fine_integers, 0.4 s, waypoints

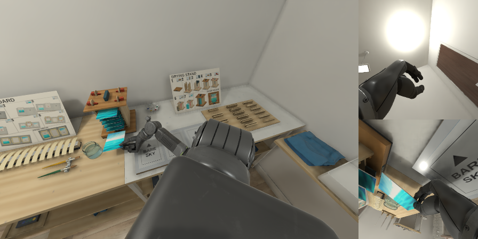R 480 -252 80, 75 66 -3, -5 1 -100, 0, tips 15 40 124, 24 54 125, 6 51 125, -10 43 57, -21 40 52. L 436 533 204, 98 18 0, -3 15 -99, 13, tips 15 -33 124, 24 -61 126, 6 -61 125, -10 -40 66, -22 -39 60. Base. Head -63 46. Camera 26 -71 668, 32 -62 -72, -89 -45 0
47990,-25190,7981,-14764,7086,-6209,0,1527,4002,12397,2371,5353,12477,576,5128,12504,-1019,4294,5654,-2095,3985,5230,43628,53315,20429,-11862,11519,-9555,1314,1513,-3267,12436,2359,-6066,12555,627,-6096,12513,-974,-4011,6602,-2159,-3906,5973,0,0,0,-11005,7998

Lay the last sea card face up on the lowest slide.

52610,-30314,6947,-15165,6582,-6726,0,1538,5221,11971,2281,4875,12276,606,4455,12177,-1055,4237,5580,-2049,4010,5249,43657,53299,20426,-11855,11520,-9550,1279,1518,-3229,12437,2338,-6137,12558,626,-6076,12539,-979,-4010,6579,-2145,-3915,5972,5,6,-1,-10998,7997
